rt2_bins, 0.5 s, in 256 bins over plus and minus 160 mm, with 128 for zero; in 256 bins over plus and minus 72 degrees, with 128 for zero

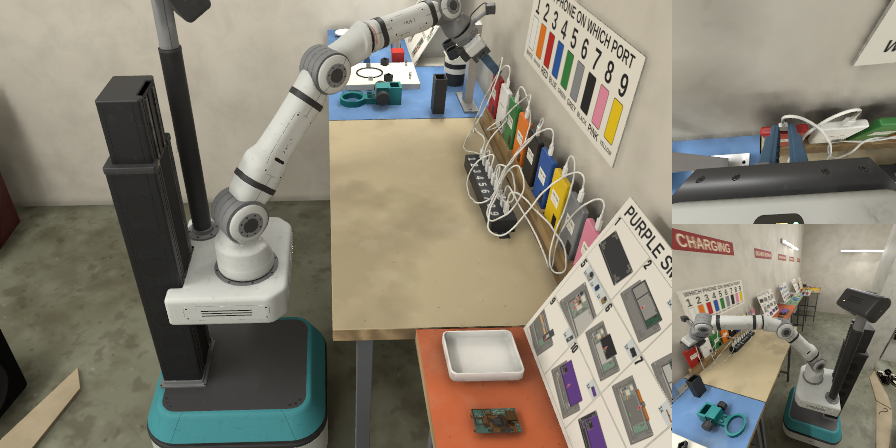R 735 339 176, 69 -1 -72, 0 -100 1, 11. Base. Camera 280 -1175 772, 1 81 -59, 100 -2 -1

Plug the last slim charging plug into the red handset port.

0 127 127 129 127 129 128 196 128 128 128
